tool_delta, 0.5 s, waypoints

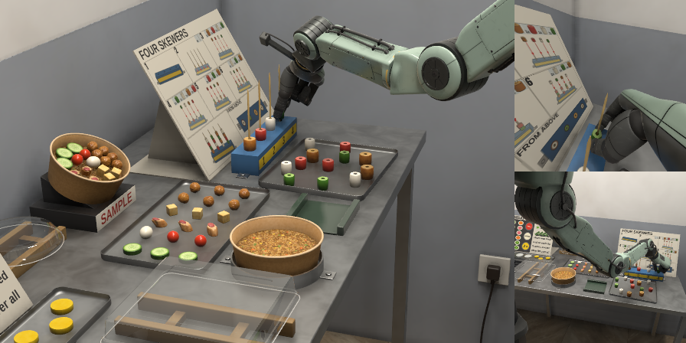R 41 601 1844, -40 91 14, 34 0 94, 6, tips 21 38 149, 22 72 150, 8 54 76, -14 52 68. Base. Camera 672, -1 38 93, 100 2 0

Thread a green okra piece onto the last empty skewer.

R498500504500500500494t503513497i501487496m500499501r500499501
